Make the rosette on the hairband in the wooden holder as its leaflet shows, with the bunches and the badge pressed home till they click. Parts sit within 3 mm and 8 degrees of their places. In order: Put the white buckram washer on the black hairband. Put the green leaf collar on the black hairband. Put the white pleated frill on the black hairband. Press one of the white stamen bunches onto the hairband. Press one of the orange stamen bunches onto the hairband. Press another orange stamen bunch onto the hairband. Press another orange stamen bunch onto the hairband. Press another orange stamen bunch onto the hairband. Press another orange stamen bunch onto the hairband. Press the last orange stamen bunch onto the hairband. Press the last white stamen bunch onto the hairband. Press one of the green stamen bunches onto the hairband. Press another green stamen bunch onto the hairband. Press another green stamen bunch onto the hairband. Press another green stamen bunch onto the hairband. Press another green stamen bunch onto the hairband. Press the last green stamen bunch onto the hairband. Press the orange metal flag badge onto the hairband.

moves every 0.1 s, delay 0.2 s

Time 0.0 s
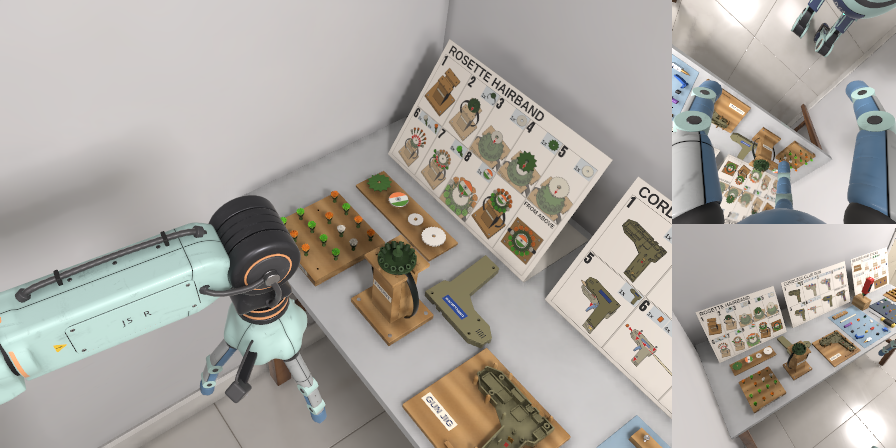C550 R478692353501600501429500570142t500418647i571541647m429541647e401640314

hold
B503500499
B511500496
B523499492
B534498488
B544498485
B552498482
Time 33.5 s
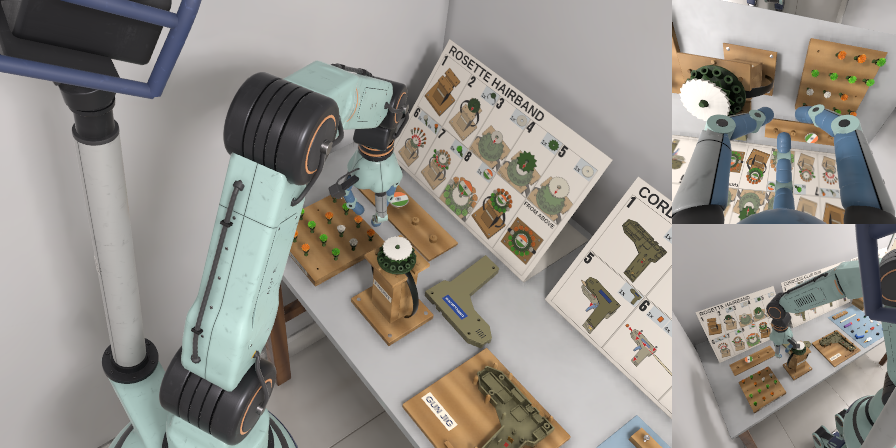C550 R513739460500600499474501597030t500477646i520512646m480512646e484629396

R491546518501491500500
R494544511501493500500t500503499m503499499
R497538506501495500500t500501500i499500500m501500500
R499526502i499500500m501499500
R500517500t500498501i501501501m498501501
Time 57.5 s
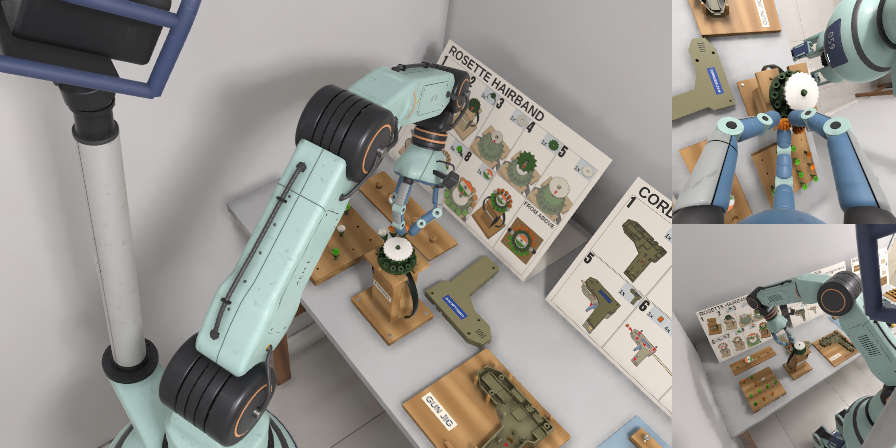C550 R529736447477582447403485518011t500487645i512507645m488507645e501649414

R498508496i478488486m522487485
R499504498i478487486
R500501500
R500501500
hold
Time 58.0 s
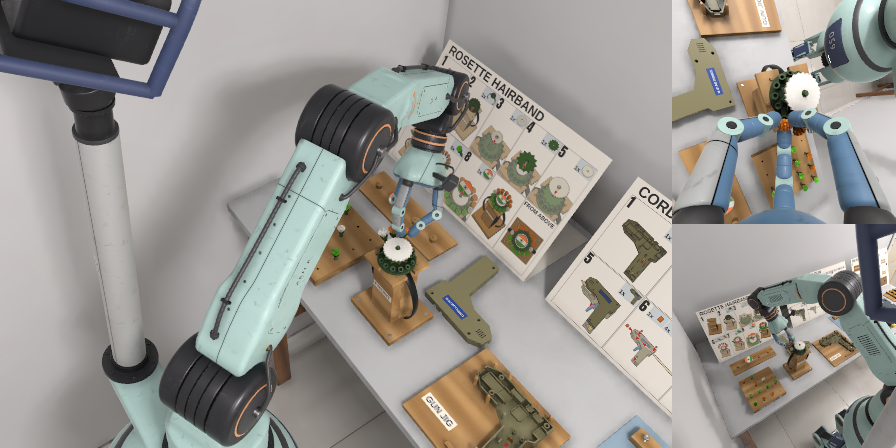C550 R529736447477582447403485518010t500488645i512507645m489507645e501649414

R500501500
hold
Rt500513493i483490489m517490489
Rt500505498i494496497m506496497
R500500501t500499500i501500500m499500500
Rt500497500i503502500m497502500
R501499502t500496500i503502500m497502500
R502493505
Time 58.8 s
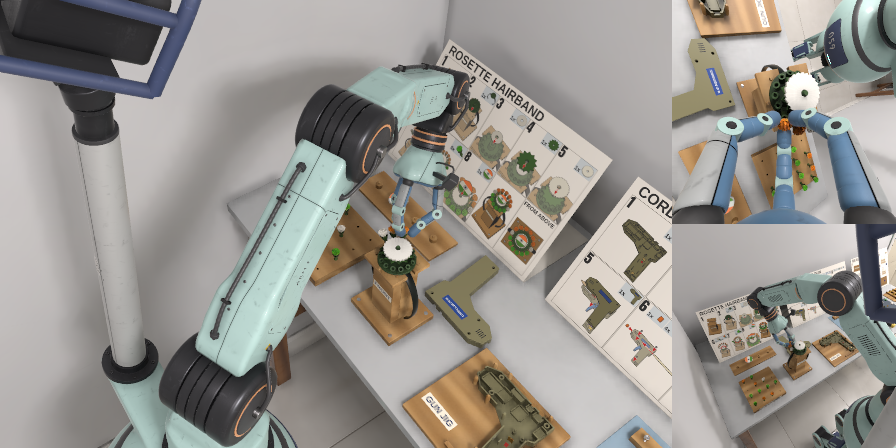C550 R529736447477582447403485518014t500486646i514508645m487508646e501649414

R501489509t500498500
R491489517502501498500t500498500m498501500
R479492524505502496500t500497501i501501501m498501501
R467501524508503495500t500497501i502501501m497501501
R459511522510504493500
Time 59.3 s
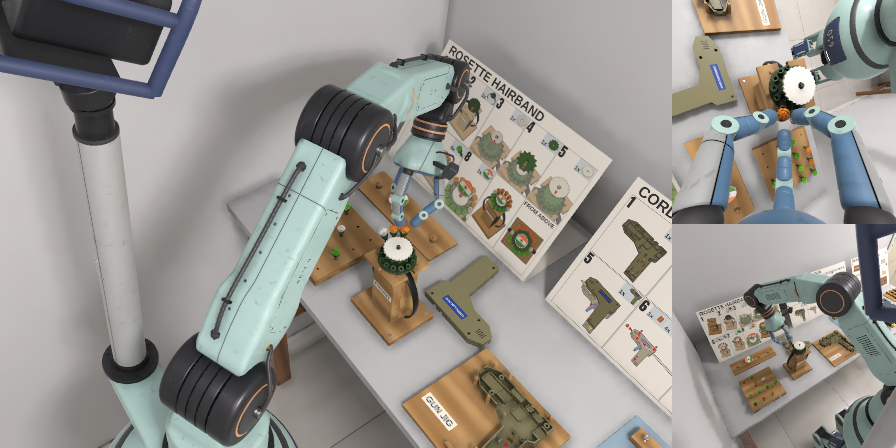C550 R527732453478583449403486519020t500482645i516509645m484509645e498648415

R457517519512504493500t500498500
R456520517513505493500m499501500
R457522516513505493500t500499500i501501500
R457523515513505493500
R457524515513505494500
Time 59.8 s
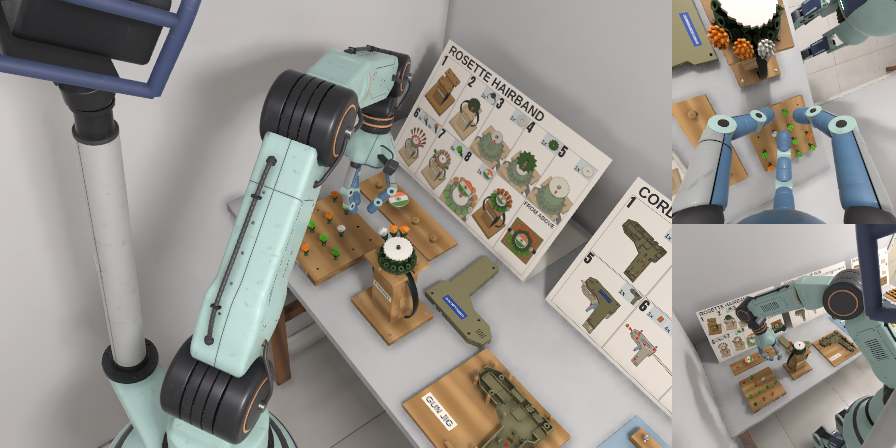C550 R505740465487594468403495524026t500479646i518510646m482510646e486640412

R459526514513505494500
R462529513514505494500
R465532512513505495500
R474532509510504496500
R483531506506502498500
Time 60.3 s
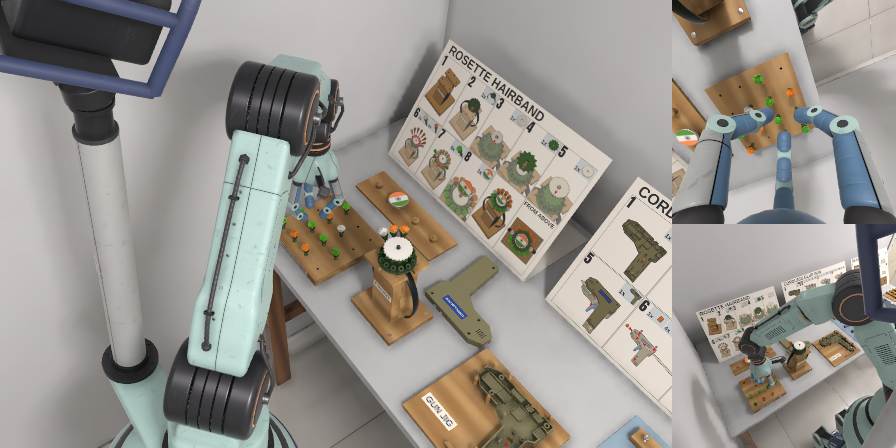C550 R483755474497600492405500533027t500479646i518511646m482511646e476637413

R493524503503501500500
R498516501
R500508500
R500503500
hold
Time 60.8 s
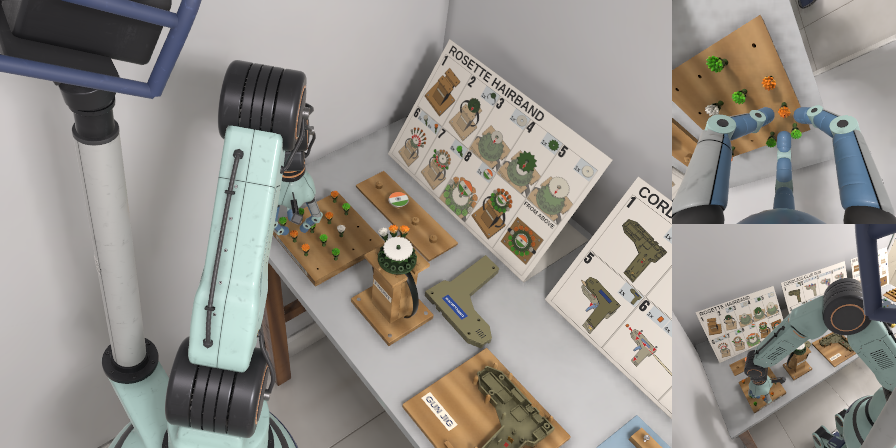C550 R476768477500600500407500536027t500479646i518511646m482511646e475641418

hold
hold
hold
R500501500
hold
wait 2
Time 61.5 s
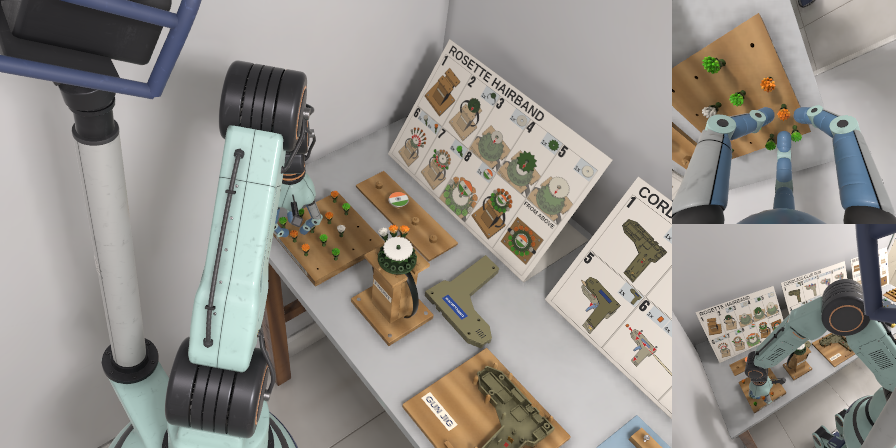C550 R476768477500600500407500536027t500479646i518511646m482511646e475641418

R500507500
R500514500
R500514501
R500508501500500499500
R500504500
hold
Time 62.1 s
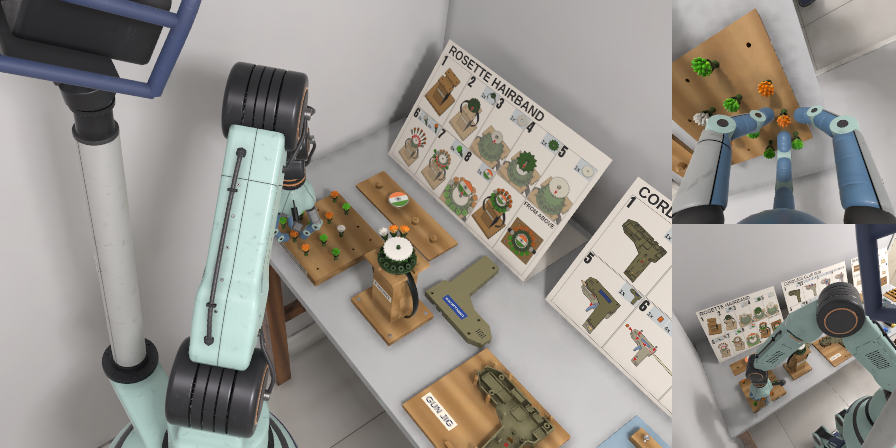C550 R477773477500600500407500536027t500479646i518511646m482511646e475644421

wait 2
Rt500504500i497498500m504498500
hold
Rt500504500i497498500m504498500
Rt500504500i496498500m503498500
Rt500502499i497498499m503498499
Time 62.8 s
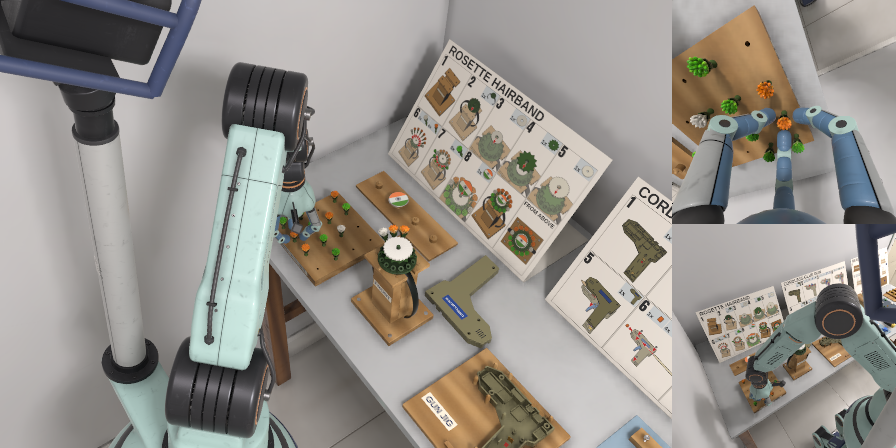C550 R476774477501600500407500536021t500482646i516510646m484509646e475644421

Rt500502500i498499500m501499500
Rt500502500i497498499m503498499
Rt500502500
R500496500t500502499
R500488500t500502499m503498499
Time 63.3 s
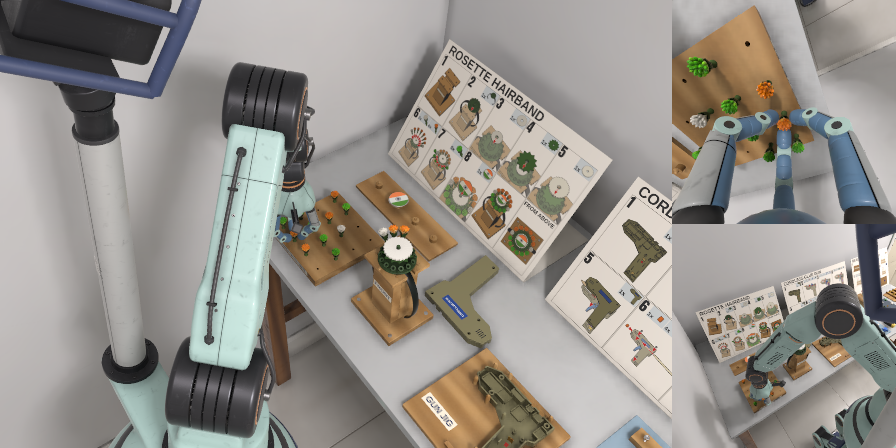C550 R476774477501600500407500536015t500485646i513508646m487508646e475644421

R503476499499500501500
R508464497497501503500
R517457495495502505500
R526457493493503506500
R533459491491504507500
